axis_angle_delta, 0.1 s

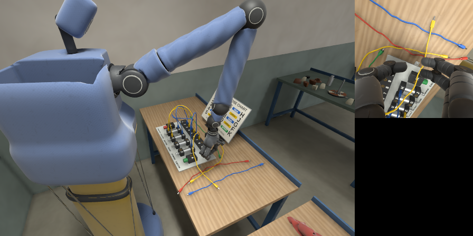R 70 -639 1003, 0 0 -100, -66 75 0, 29, tips 0 -27 158, 15 25 160, -15 25 160. Base. Camera -723 -418 1847, 82 -2 -57, -4 -100 -2

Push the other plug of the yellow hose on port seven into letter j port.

position: -5.6 0.1 -3.8; rotation: -0.07 0.06 -1.00 5.7; gripper: 2.9; thumb: 0.0 -0.1 0.0; index: 0.0 0.0 0.0; middle: 0.0 0.0 0.0
base: 0.0 0.0 0.0
